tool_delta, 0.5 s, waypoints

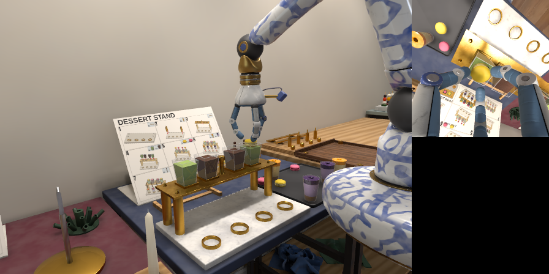R 126 182 820, 0 100 0, -77 0 -63, 40, tips 0 -28 146, 24 14 146, -24 14 146. Base. Camera 399, -1 22 98, 100 4 0

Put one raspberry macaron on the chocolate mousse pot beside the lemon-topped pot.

R486425465500500533501t500499500i500500500m499500500 B500500500
